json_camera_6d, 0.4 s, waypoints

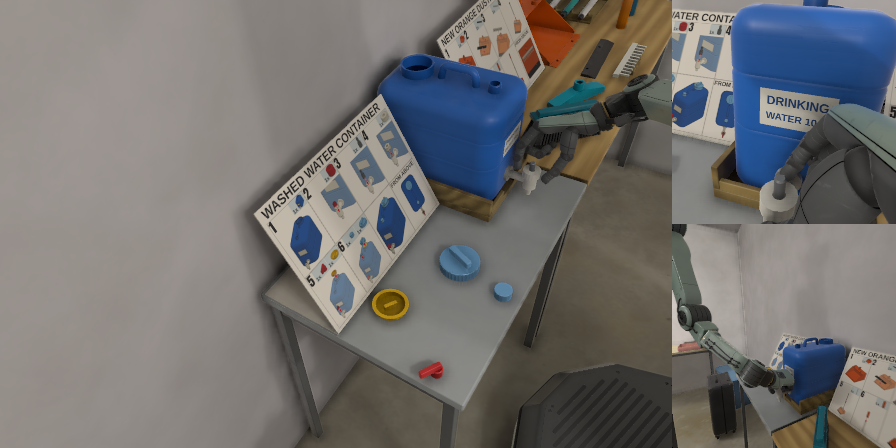R 447 -124 1238, -36 85 38, -80 -49 35, 29, tips 19 22 148, 20 89 150, 8 53 89, -14 48 79. Camera 935, -10 -69 -71
{"arm": {"position": [0.447, -0.124, 1.238], "rotation": [-0.483, 0.179, -0.857, -0.799, -0.491, 0.348], "gripper": 0.029, "thumb": [0.019, 0.022, 0.148], "index": [0.020, 0.089, 0.150], "middle": [0.008, 0.053, 0.089], "ring": [-0.014, 0.048, 0.079]}}

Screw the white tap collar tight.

{"arm": {"position": [0.447, -0.125, 1.238], "rotation": [-0.407, 0.248, -0.879, -0.864, -0.415, 0.283], "gripper": 0.020, "thumb": [0.020, 0.029, 0.148], "index": [0.020, 0.081, 0.150], "middle": [0.008, 0.053, 0.089], "ring": [-0.014, 0.049, 0.079]}}
